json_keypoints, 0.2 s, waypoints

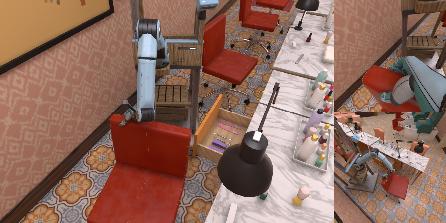R 697 -216 273, 3 -68 -73, -99 8 -12, 59, tips 17 12 125, 20 87 125, 3 86 125, -13 84 121, -27 89 109. Camera 1592 71 1201, -72 -4 -69, -4 100 -1
{"arm": {"points": [693.3, -134.4, 361.1, 736.0, -219.5, 278.0, 657.8, -212.8, 268.6], "thumb": [16.6, 12.1, 124.8], "index": [20.4, 86.6, 125.5], "middle": [3.2, 85.7, 125.0], "ring": [-13.0, 84.1, 121.4], "little": [-27.4, 88.9, 109.3]}}

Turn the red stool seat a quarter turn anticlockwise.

{"arm": {"points": [697.0, -179.7, 361.1, 748.9, -255.3, 277.3, 685.2, -262.1, 268.9], "thumb": [19.6, 59.5, 108.5], "index": [20.0, 59.4, 121.6], "middle": [3.9, 69.8, 122.0], "ring": [-12.5, 77.8, 120.7], "little": [-27.1, 87.4, 109.8]}}
